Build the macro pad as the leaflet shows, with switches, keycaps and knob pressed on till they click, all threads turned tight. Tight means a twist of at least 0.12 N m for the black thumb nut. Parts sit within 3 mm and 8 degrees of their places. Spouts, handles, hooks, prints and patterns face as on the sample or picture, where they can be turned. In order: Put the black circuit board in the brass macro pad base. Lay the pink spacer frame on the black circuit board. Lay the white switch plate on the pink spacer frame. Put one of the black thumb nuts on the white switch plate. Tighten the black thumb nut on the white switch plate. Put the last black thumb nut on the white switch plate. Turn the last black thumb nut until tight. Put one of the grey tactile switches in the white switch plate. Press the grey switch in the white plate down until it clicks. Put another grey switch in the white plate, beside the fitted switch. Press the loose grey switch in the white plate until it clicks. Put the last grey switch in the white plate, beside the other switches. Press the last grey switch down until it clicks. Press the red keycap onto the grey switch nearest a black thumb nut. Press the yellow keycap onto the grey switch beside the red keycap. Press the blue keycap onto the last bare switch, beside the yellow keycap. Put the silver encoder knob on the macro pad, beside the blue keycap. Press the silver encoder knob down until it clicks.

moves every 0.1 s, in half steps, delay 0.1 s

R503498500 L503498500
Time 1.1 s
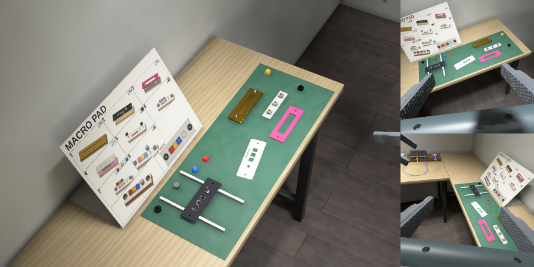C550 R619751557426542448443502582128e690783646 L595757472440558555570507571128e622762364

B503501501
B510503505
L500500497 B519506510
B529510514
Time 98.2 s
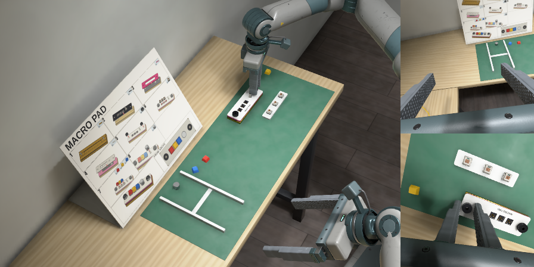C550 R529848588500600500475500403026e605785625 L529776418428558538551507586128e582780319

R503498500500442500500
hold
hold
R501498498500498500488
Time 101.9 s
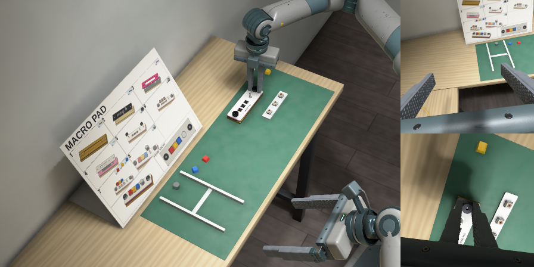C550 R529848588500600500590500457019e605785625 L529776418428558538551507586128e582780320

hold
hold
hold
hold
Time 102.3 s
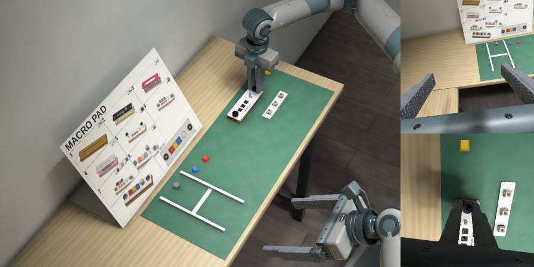C550 R529848588500600500580500439019e605785625 L529776418428558538551507586128e582780319

R501496498499500502510
R501496498499500502507
hold
hold
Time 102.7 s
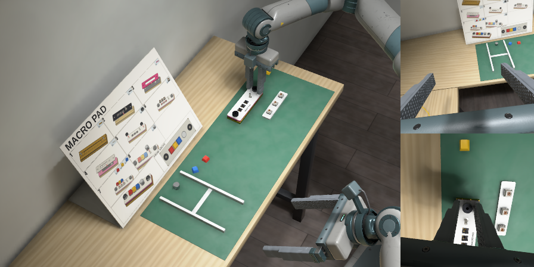C550 R529848588500600500579500439026e605785625 L529776418428558538551507586128e582780319

R501498498500496500500
R501498498500484500500
R501498498500464500500
R503498500500426500500e496494499 Le502502501
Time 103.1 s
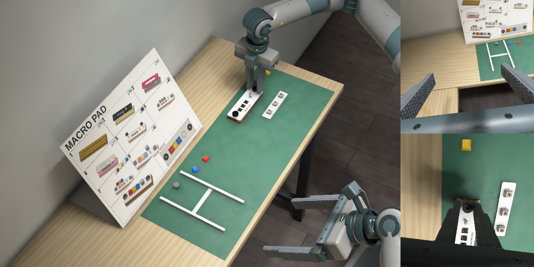C550 R529848588500600500582500443026e605785625 L529776418428558538551507586128e582780319

R503498500500392500500
R503496500502366501500
R501496498502356501500
R501496498502352501500
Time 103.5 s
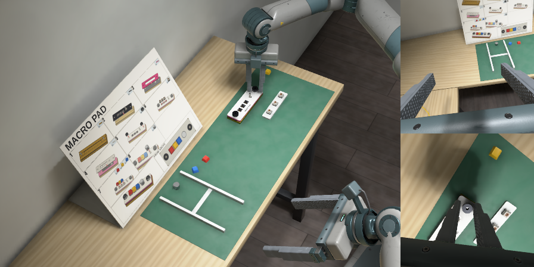C550 R529848588500600500600500498026e606785625 L529776418428558538551507586128e582780319

R501498498500350500500
R501498498500350500500
R503498500500350500500
R503498500502350501500e498496499 Le500504500
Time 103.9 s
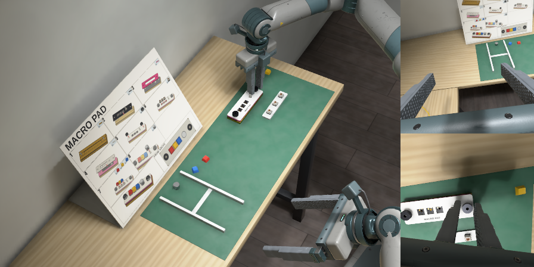C550 R529848588500600500569500573026e605785625 L529776418428558538551507586128e582780319

R503498500502350501500
R503498497502350501500
R503498497500350500500
R501498498500350500500
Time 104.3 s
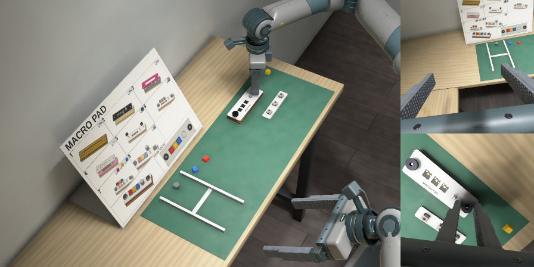C550 R529848588500600500492500600026e605785625 L529776418428558538551507586128e582780319

R501496498500350500500
R501496498500350500500
R503498500500350500500e496496499 Le502502501
R503498500500350500500
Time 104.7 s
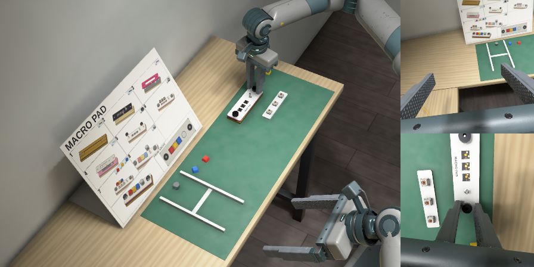C550 R529848588500600500421500561026e605785625 L529776418428558538551507586128e582780319

R503498500500350500500
R501496498500350500500
R501498498500350500500
R501498498500350500500
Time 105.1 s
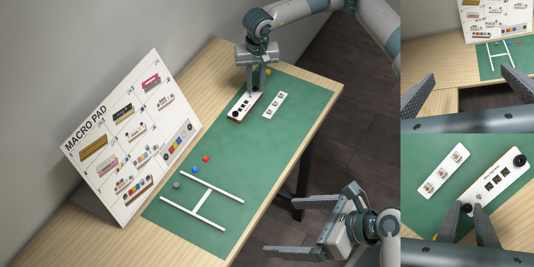C550 R529848588500600500402500482026e605785625 L529776418428558538551507586128e582780319

R501498498502350501500
R501496498502350501500e496498502
R503498500502352501500
R503498500500366500500
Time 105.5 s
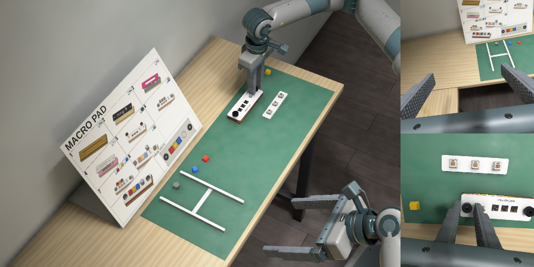C550 R529848588500600500448500415026e605785625 L529776418428558538551507586128e582780319

R503498500500386500500
R501498498500424500500
hold
R501498498500484500500
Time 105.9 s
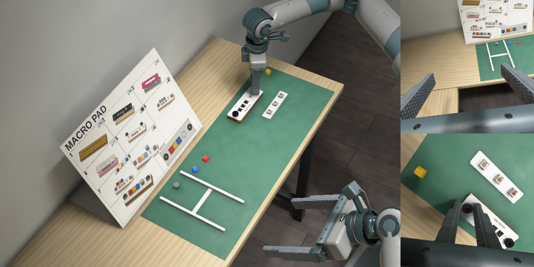C550 R529848588500600500504500400026e606785625 L529776418428558538551507586128e582780319

R501496498500496500488
hold
hold
hold
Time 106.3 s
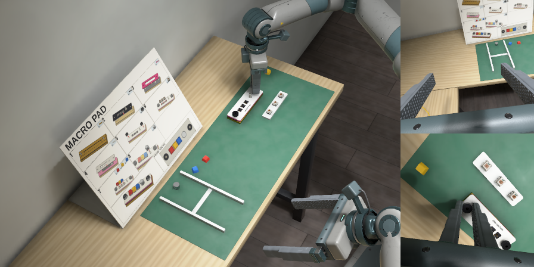C550 R529848588500600500508500400019e605785625 L529776418428558538551507586128e582780319

R501496498500504500500
R501496498500522500494
R501496498500548500500
R501496498500586500500
R501496498500618500500e497496500
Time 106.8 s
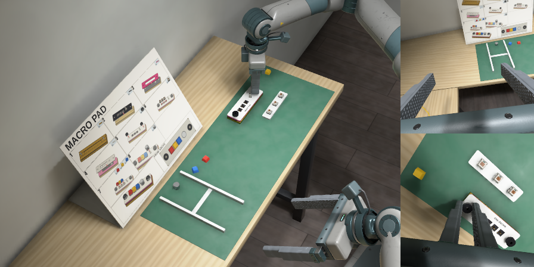C550 R529848588500600500493500400019e605785625 L529776418428558538551507586128e582780319

R501496498500638500500
R501496498500646500500
R501496498500648500500
R501496498500650500500
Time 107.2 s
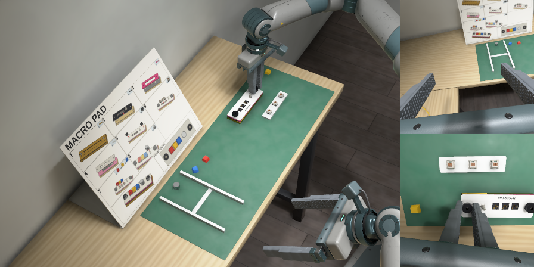C550 R529848588500600500427500432019e605785625 L529776418428558538551507586128e582780319

R503496497500650500500
R503496497500650500500
R503496497500650500500e496494499 Le502502501
R503496497500650500500
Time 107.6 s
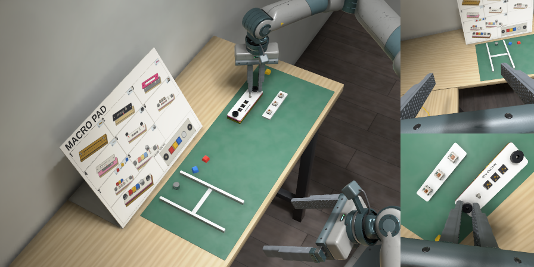C550 R529848588500600500400500509019e605785625 L529776418428558538551507586128e582780319

R503496497500650500500
R501496498500650500500
R501496498500650500500
R501496498499650502500
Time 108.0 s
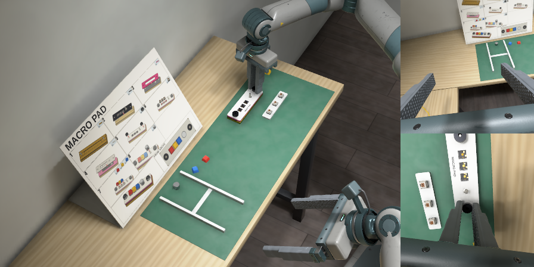C550 R529848588500600500440500580019e605785625 L529776418428558538551507586128e582780319

R501496498499650502500
R501496498500650500500
R501496498500650500500e496496499
R501496498500650500500 Le493510505
